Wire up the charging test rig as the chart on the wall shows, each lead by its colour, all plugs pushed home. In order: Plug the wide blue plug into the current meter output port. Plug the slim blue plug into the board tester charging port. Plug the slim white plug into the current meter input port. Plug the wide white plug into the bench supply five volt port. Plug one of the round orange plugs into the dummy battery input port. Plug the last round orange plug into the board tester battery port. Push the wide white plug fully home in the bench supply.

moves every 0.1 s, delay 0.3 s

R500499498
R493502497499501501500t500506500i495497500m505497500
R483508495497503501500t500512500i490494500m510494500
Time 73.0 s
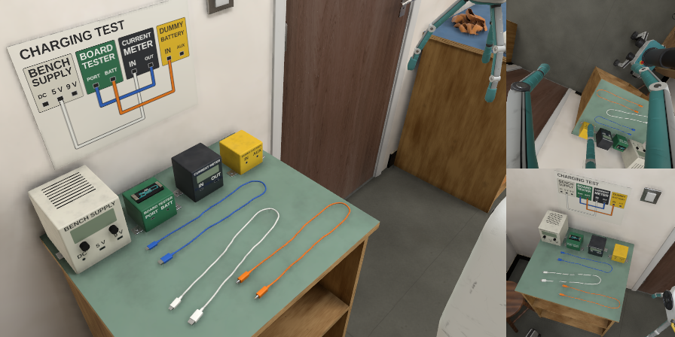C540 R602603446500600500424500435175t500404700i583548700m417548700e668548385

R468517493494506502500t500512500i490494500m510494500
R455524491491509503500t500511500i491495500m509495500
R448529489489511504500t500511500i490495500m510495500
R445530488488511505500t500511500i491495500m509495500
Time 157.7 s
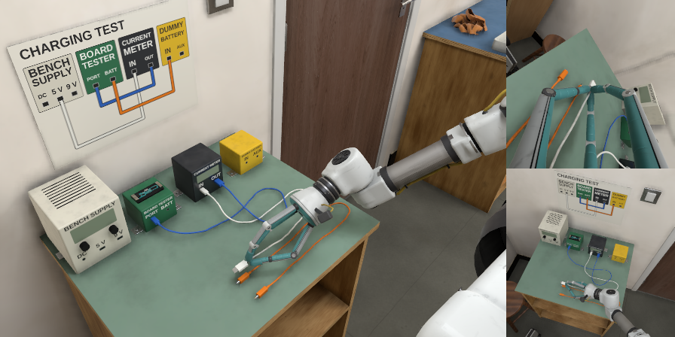C540 R495685396424546454435456562002t500492699i505503699m493504699e626605414

R465499489504520495500i499500500
R465501489503521499500e471511507
R465502489503521502500e473525502
R466503490502521505500e474536497
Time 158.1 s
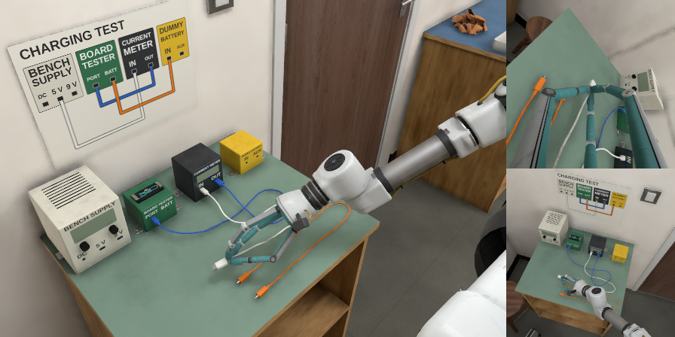C540 R484683394421556474447458573002t500492699i506503699m493504699e621600417

R466503489502521506500m502499500
R465503490502521507500
R465502489502521507500e468552484
R465502489502521507500
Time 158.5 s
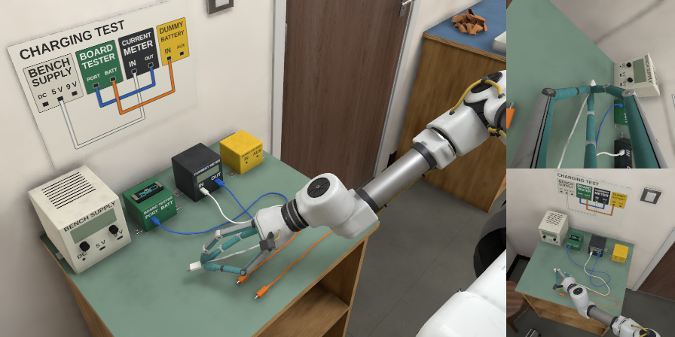C540 R471684392417556497467455583002t500492700i505503699m493504700e609606419

R465503489502521507500e463556473
R464503489502521507500e460557467
R464504489502522507500e456553464
R464503489503522507500e453548460
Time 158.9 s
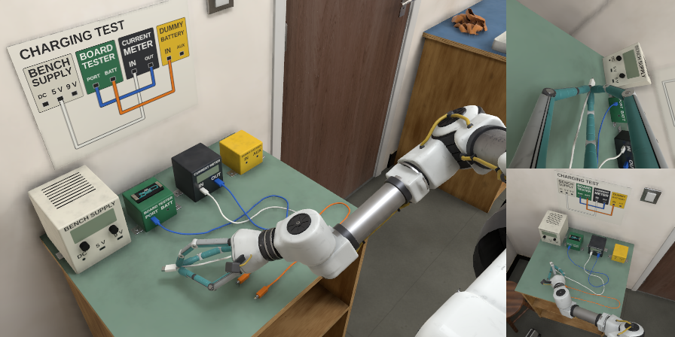C540 R459685390415549519492453588002t500492700i505503699m493504700e597623415

R463503490503521507500e453547453
R462504491503521507500
R462506494502520507500
R465507500502518506500e456524454
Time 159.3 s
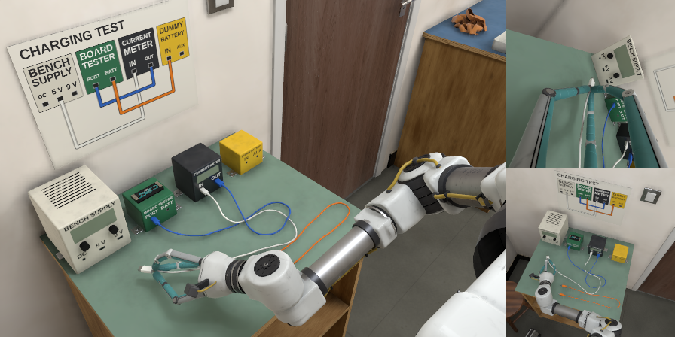C540 R446686388419542542519452585002t500492700i505503699m493504700e581642402

R470508506501514504500e466518460
R479508508501509502500e478511472
R487506508500505501500
R494503505
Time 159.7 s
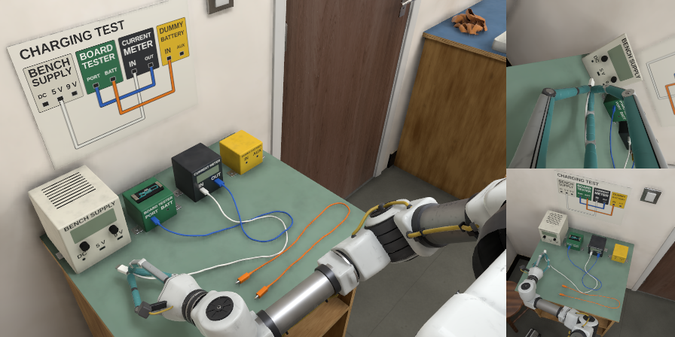C540 R433688387429534561543452577002t500492700i505503699m493504700e564655384

R497501502500501500500
hold
hold
hold
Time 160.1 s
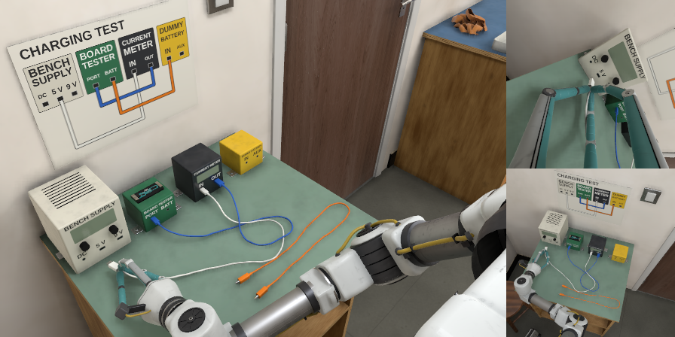C540 R427690390434533568551453572002t500492700i505503699m493504700e558658376

R496499501503505496500
R491499503506510492500
R487498504508514489500
R487498504509515488500
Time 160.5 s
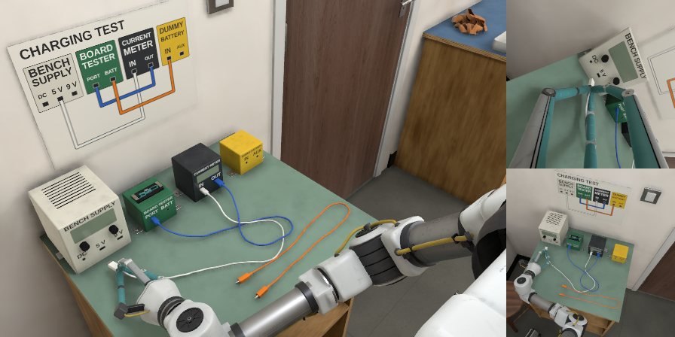C540 R427690391434533568551453572002t500492700i505503699m493504700e557658376

R489498504508514489500
R490498503507512490500
R493498502505508493500
R497498501503505496500
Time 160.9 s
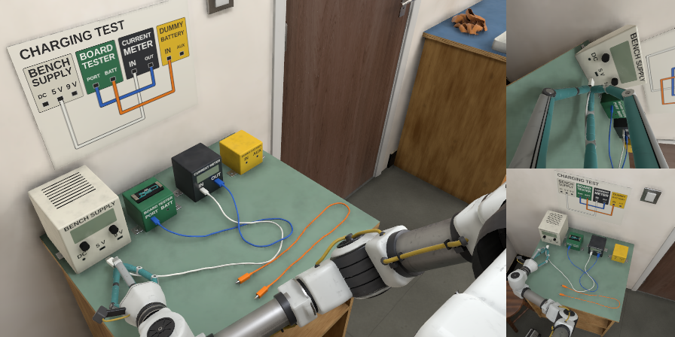C540 R424690393448533579554441560002t500492700i505503699m493504700e545657367

R500499500
hold
hold
hold
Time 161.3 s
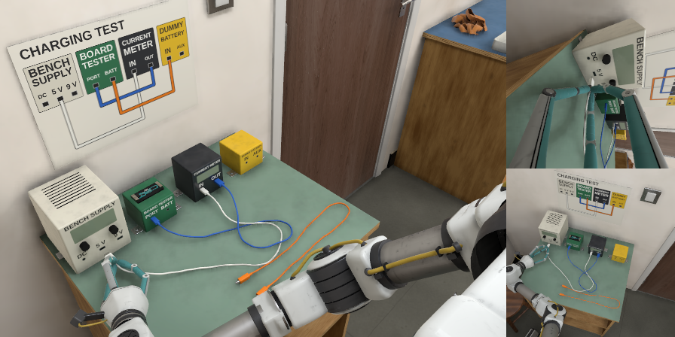C540 R423690395461531587555432549003t500492700i505503699m493504700e536654359

R497499502501501501500
R494498504
R493498505501501501500
R494498504e492494501
R496499504
